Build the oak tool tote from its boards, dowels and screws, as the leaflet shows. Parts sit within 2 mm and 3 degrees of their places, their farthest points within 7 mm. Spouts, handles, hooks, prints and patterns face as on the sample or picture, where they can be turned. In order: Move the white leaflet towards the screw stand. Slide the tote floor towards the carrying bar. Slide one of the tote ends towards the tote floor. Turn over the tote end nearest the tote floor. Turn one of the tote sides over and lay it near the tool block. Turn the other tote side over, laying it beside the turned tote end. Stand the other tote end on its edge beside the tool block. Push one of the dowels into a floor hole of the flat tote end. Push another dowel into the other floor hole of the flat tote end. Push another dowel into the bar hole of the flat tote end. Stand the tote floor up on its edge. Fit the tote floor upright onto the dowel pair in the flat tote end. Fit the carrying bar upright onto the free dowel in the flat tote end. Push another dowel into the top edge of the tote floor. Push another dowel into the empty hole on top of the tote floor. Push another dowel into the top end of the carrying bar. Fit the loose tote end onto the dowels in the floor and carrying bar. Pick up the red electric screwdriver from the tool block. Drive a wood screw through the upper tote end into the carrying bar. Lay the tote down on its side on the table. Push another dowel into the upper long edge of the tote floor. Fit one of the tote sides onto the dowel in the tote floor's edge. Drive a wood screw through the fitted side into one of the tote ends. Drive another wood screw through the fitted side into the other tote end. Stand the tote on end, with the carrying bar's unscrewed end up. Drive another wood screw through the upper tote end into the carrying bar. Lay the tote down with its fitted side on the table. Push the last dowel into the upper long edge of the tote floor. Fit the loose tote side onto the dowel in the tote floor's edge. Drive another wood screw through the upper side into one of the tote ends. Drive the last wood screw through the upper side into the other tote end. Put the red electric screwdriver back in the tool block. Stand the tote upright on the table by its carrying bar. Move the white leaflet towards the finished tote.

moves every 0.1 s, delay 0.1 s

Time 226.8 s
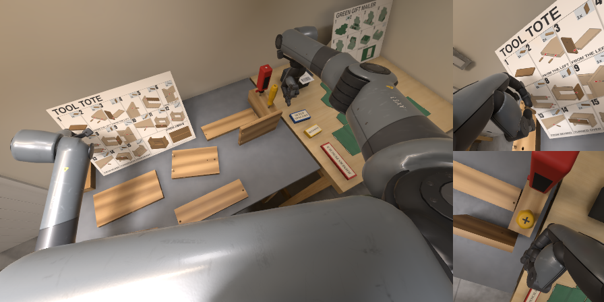C562 R564636376512552415491585551000t523544580i524547624m506544575r487540567e568567318 L377633320496600504569506428000t517465607i525446609m506455564r486457556e407612214 E491562

L543500503500514500500
L543500503500514500500
L543500504500514499500t502495498
L543500504500514499500
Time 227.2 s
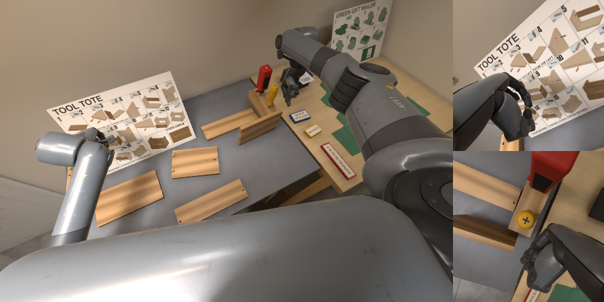C562 R564636376512552415491585551000t523544581i524547624m506544575r487540567e568567318 L395633321496600504553506415000t517465607i525446609m506455564r486457556e408612211 E491562

L543500504500514500500
L543500503500514500500
L543500503500514499500e498500505
L543500504500514499500i500506496e497501507
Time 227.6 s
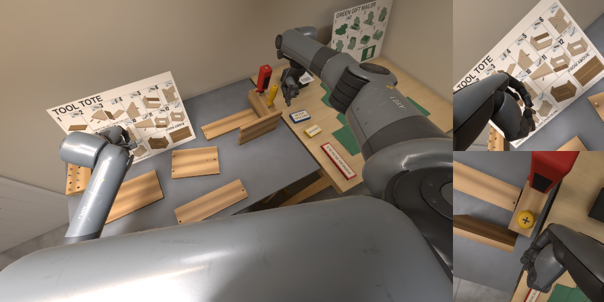C562 R564636376512552415491585551000t523544581i524547624m506544575r487540567e568567318 L414634322497600505534506406000t517465607i525446609m506455564r486457556e409612212 E491562

L543501504500514500500e499502509
L543500504500514500500t502494498i500507496
L543500503500514499500
L543500503500514499500
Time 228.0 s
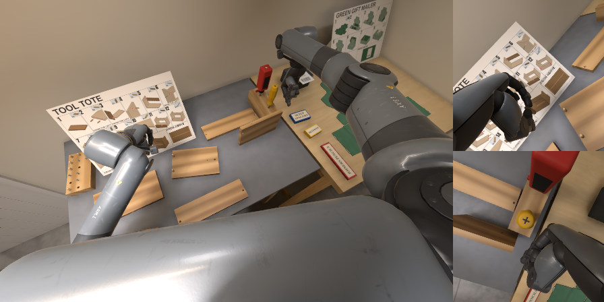C562 R564636376512552415491585551000t523544581i524547624m506544575r487540567e568567318 L433634324498600505514505401000t517465607i525446609m506455564r486457556e409613216 E491562

L543502503500514500500
L543505504500513500500t502493497i500508495
L541512504500513499500
L539518503500513499500
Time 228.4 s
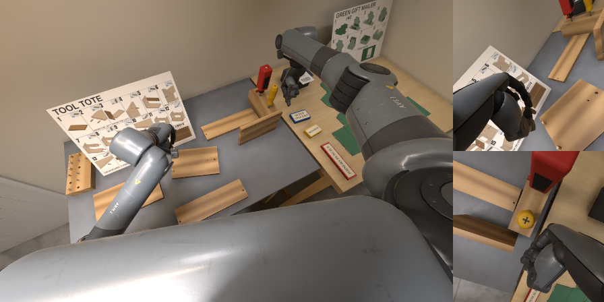C562 R564636376512552415491585551000t523544580i524547624m506544575r487540567e568567318 L451635325499600505493505400000t517465607i525447609m506455564r486457556e411615222 E491562

L535524502500512499500i500507495
L532528502500510499500i500508495
L529531502500509500500t502492496i499509494
L529531502500509500500
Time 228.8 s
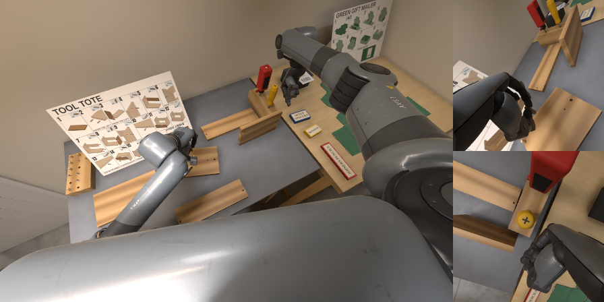C562 R564636376512552415491585551000t523544580i524547624m506544575r487540567e568567318 L467644326501600505476505403000t517465607i525447609m506455564r486457556e414617226 E491562

L529532502500510500500
L528531502500510499500
L525527501500508499500
L520522501500506499500
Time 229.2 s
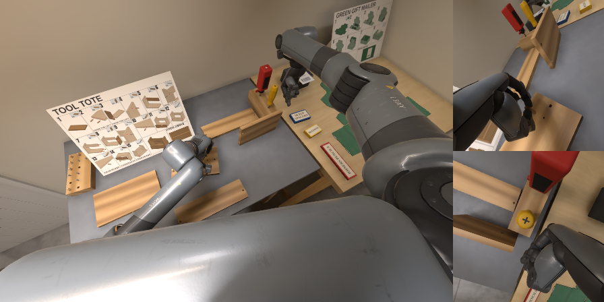C563 R564636376512552415491585551000t523544580i524547624m506544575r487540567e568567318 L479658327501600505463505407000t517465607i525447609m506455564r486457556e417618230 E491562

L511512501501504500500
L504504500t502495498i500506496
hold
Lt502497499i500504497
